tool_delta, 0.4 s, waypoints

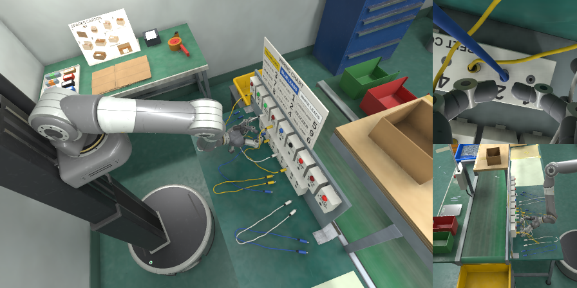R 100 934 655, 91 31 28, -34 17 92, 16, tips 0 -21 158, 30 93 177, 0 18 160, -30 91 178. Base. Camera 1781, -11 83 54, 99 13 0

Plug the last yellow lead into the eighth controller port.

R506500467503515507501t500500501i500498500m500500500r500500500 B500500500
